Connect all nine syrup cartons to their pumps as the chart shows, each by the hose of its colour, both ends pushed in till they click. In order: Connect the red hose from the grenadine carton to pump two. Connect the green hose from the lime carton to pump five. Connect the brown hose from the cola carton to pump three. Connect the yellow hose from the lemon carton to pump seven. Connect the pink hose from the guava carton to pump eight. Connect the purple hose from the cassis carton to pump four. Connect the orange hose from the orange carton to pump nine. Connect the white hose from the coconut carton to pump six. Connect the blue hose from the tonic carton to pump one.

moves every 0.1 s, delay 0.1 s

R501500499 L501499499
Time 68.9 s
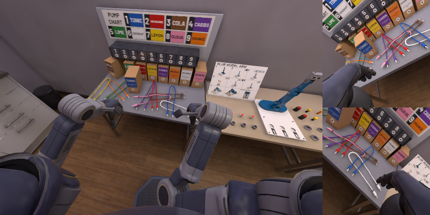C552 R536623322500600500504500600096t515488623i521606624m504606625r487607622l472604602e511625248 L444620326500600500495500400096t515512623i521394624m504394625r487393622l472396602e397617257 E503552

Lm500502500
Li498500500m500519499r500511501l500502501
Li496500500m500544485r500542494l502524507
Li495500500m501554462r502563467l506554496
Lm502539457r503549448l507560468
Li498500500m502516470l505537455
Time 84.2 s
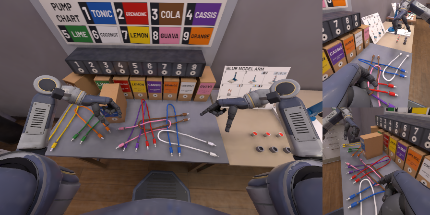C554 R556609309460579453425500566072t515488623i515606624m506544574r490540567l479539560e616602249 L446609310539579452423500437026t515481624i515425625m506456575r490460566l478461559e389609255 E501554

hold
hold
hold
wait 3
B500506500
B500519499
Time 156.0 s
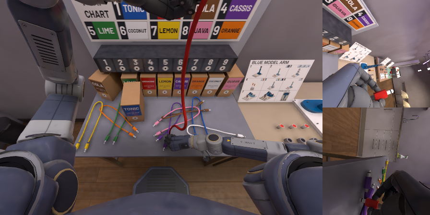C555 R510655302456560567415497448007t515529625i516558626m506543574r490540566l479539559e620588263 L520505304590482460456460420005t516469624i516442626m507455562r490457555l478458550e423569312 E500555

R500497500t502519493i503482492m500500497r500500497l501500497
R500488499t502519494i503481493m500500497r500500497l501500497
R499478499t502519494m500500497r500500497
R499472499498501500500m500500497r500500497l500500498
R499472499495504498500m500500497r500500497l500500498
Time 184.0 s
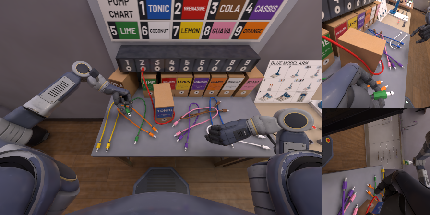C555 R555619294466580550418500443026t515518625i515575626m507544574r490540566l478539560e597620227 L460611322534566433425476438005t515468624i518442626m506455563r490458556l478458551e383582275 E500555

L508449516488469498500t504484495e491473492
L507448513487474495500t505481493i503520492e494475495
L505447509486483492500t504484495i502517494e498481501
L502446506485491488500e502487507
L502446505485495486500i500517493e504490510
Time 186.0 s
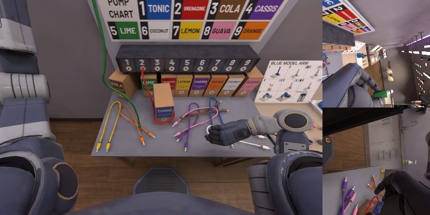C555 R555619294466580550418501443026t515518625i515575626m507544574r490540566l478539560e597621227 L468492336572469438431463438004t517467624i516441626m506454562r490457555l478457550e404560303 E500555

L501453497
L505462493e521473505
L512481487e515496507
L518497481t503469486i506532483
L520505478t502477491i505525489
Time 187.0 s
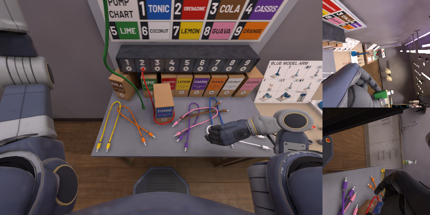C555 R555620294466580550418500443026t515518625i515575626m507544574r490540566l478539560e597621227 L484476321572469438431463438005t516468625i517441626m506454562r490457555l478457550e411554307 E500555

L521507477
L521507477
L521507476e499506500
L521507476e498502499
L521508477
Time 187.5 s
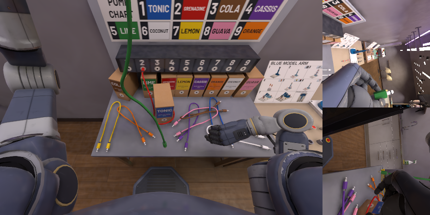C555 R555620294466580550418500443026t515518625i515575626m507544574r490540566l478539560e597621227 L495479310572468438430463438005t516468625i517441626m506454562r490457555l478457550e411557308 E500555

L519510479
L515517483
L510526488
L504535494t502483495i502518493
L500537497
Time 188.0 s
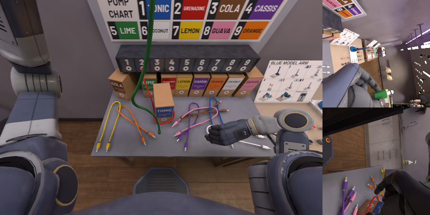C555 R555619294466580550418500443026t515518625i515575626m507544574r490540566l478539560e597621227 L504488301572469438431463438005t516468625i517441626m506454562r490457555l478457550e411562308 E500555

L499532498t503479493i504522491e494527493
L499524498t503475491i505525489
L499517498t503472489i505528487
L500512498
L500506499t503481493i504520492
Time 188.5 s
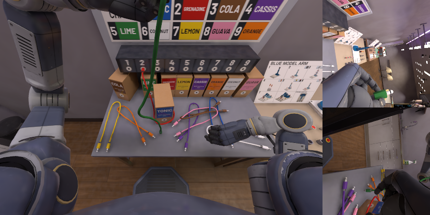C555 R555620294466580550418500443026t515518625i515575626m507544574r490540566l478539560e597621227 L504504300572468438430463438005t516468625i516441626m506454562r490457555l478457550e408577305 E500555

Lt502484495i502517494
Li501517493
Li501518493
hold
hold
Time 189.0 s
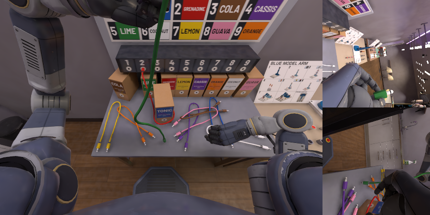C555 R555620294466580550418500443026t515518625i515575626m507544574r490540566l478539560e597621227 L504506300572469438431463438005t516468625i516441626m506454562r490457555l478457550e408578304 E500555

hold
hold
hold
hold
hold
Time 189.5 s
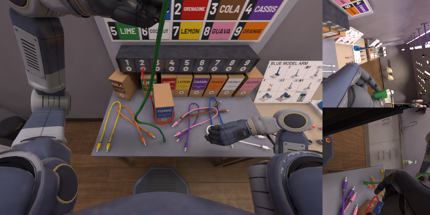C555 R555620294466580550418500443026t515518625i515575626m507544574r490540566l478539560e597621227 L504506300572469438431463438005t516468625i517441626m506454562r490457555l478457550e408578304 E500555

hold
hold
hold
R494504499500497501500e505497499
R487510499501492502500e509493498
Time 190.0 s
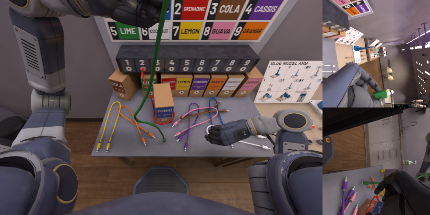C555 R555620294466580550418500443026t515518625i515575626m507544574r490540566l478539560e597621227 L504506300572469438431463438005t516468625i517441626m506454562r490457555l478457550e408578304 E500555

R478518500502487502500e514488500
R470524500503483503500e518486506
R466529500504480503500e511495516
R464530501504479503500e500506525
R464529501504480503500e494510528
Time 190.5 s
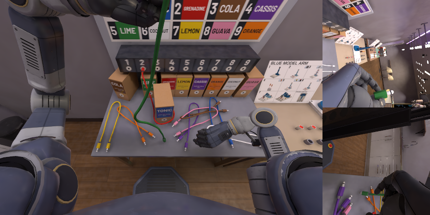C555 R541630295450576542436500423026t515518625i515575626m507544574r490540566l478539560e603616229 L504505300572469438431463438005t516468625i517441626m506454562r490457555l478457550e408578304 E500555

R465527501503483503500e492510526
R468523502502489502500 Lt503484495
R472519503501495501500
R475516503
R478513503
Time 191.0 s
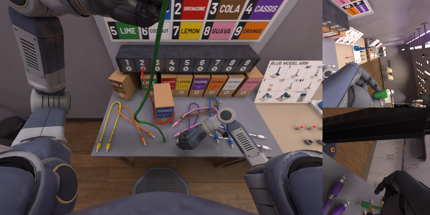C555 R523645296438572530458501409026t515518625i515575626m507544574r490540566l478539560e598622242 L504505300572469438431463438005t517468625i517441626m506454562r490457555l478457550e408578304 E500555

R484509502
R490506501
R495503500
hold
hold
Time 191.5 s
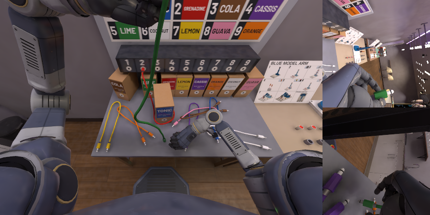C555 R515649297438572530458501409026t515518625i515575626m507544574r490540566l478539560e595624245 L504505300572469438431463438005t517468625i517441626m506454562r490457555l478457550e409578304 E500555

hold
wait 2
R494504499501500500500t500505500i499494500
R487509498
R482511499t500505500i500493500
R482510501501499501500t500505500i500493500
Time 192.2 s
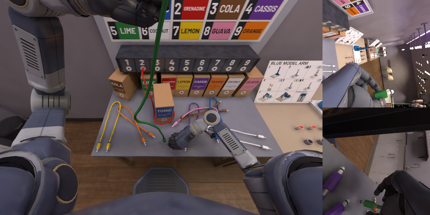C555 R512651297438572531458502409020t515522625i515571626m507543574r490540566l478539560e593625245 L504505300572469438431463438005t517468625i517441626m506454562r490457555l478457550e408578304 E500555

R484507503t500505500i500493500
R487505504t500505500i501493500
R492502503t500505500i501493500
R497501501t500505500i501493500
Rt500505500i501493500
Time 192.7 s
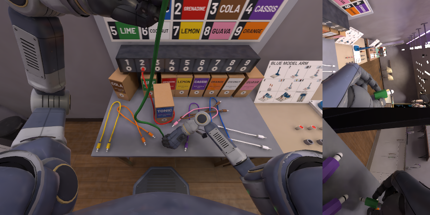C555 R505655299437571530458502409008t515529625i516561626m507544574r490540566l478539560e589627249 L504505300572469438431463438005t517468625i517441626m506454562r490457555l478457550e409578304 E500555

Rt501507498i501492497r500500499l501500499
Rt502514496i503485494m500500497r500500497l501501497
Rt502520493i503481491
Rm500500497r500500497l501500497
R500497499m500500497r500500497l500500498
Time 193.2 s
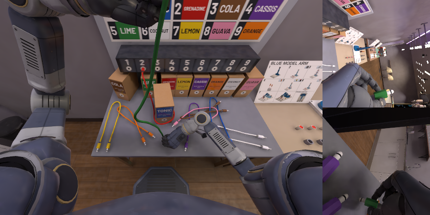C555 R504655299437571531458502409005t515530625i516557626m507544572r490540564l479540557e589627249 L504505300572469438431463438005t517468625i517441626m506454562r490457555l478457550e409578304 E500555

R500489499m500500497r500500497l500500498
R500480499m500500497r500500497l500500498
R500473499500501498500
R501469500498503496500t503518494m500500497r500501497l500501498
R505468503492508488500 L498502499500499501500
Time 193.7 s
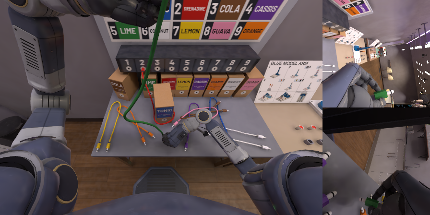C555 R505648299438572531458503409005t515531624i516558626m507544568r490540560l479539554e590627251 L504505300572469438431463438005t517468625i517441626m506454562r490457555l478457550e408578304 E500555

R508469507487512480500m500500497l500501498e512477552 L495507499500497504500
R509469509484515476500m500500497r499501499 L487520501500490510500
R509469510482517475500 L478532503500484517500
R509470511480517476500 L473539502500482521500
R509471511478517477500m500501499r500501499l500501499 L472541501499481522500t502480493i502520491e461486463
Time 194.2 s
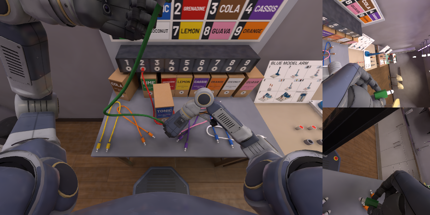C555 R510632302474594521439501421005t515531624i516558625m507544563r490541557l478541552e593614278 L499514301584480449446454430005t517468625i517441626m506454562r490457555l478457550e398577297 E500555

R510471511477518478500e496458542 L474541502498481522500t502477492i503524490e465484462
R511472511478520481500e501457532 L476541502498481522500t503474490i506526488
R512476509483525486500e508471513 L477541503497482522500t503471488i506529486
R512479505490531489500e514485498 L477541503495483522500t503468486i506532484
R511480502495535491500e519491490 L477540503494483522500t503467485i507533482
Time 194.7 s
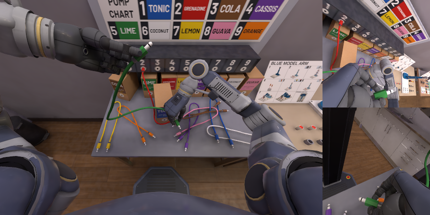C555 R517616307512598483414501449005t515531624i516558625m507545562r490542556l478542551e594594297 L486539305597516482496438422005t517468625i516442626m506454562r490457555l478457550e382568277 E500555

R511481500497536492500e521491487 L477540503494484522500
R511482500496537492500e521490486 L477541503493484522500
R511482501495537493500e519489486 L479540504491485520500
R510481502494536494500e518487487 L483532504492488516500
R511481502493536494500 L487523502494492512500
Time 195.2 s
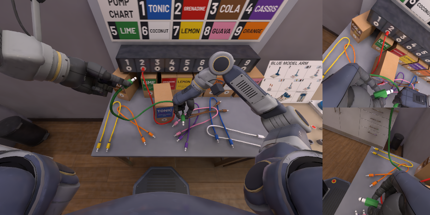C555 R523606308509594466402514514005t515531624i516558625m507545562r490542556l478542551e604588290 L472563308585553506544436437004t517467624i516442626m506454562r490457555l478457550e376556266 E500555

R511482500493536495500 L493512500497496507500
R511482500492536496500 Lt502475490i506527487
R512482500492535497500e515483486 Lt501483494i504520492
R512481500491535498500e515481486 Lt500485495i503517493
R512481500491535499500e514482485
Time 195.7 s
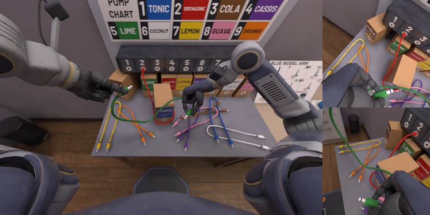C555 R529595309486587453438529573005t515531624i516558625m507545562r490542556l478542551e615578281 L468570309578562509556439444005t517468624i518441626m506454562r490457555l478457550e377552265 E500555

R512482499491535500500e513483484
R512482499491535502500e512484482 L500500499500499500500
R512482499491535503500e511485482
R512481498491535503500e511482481 L500499499500500500500
R512482497492535504500
